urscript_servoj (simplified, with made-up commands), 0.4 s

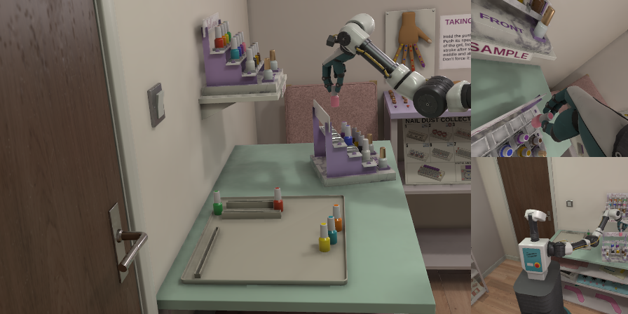R joints 78 45 56 2 -96 19, 514 -681 273, 0 0 -100, 54 -84 0, 10, tips 15 34 124, 24 60 125, 6 58 125, -10 42 56, -22 42 51. Torso joints 248. Base. Camera 832 1219 691, 1 -95 -31, -100 2 -8
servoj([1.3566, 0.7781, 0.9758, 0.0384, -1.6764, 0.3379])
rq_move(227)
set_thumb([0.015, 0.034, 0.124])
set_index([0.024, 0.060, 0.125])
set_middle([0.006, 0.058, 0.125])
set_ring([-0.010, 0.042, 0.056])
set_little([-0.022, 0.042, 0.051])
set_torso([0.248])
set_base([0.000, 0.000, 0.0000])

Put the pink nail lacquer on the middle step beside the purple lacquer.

servoj([1.0225, 0.9176, 1.1048, 0.2898, -1.5607, 0.4667])
rq_move(255)
set_thumb([0.016, 0.043, 0.120])
set_index([0.022, 0.054, 0.123])
set_middle([0.006, 0.054, 0.123])
set_ring([-0.011, 0.042, 0.056])
set_little([-0.021, 0.042, 0.051])
set_base([0.000, 0.000, -0.0002])
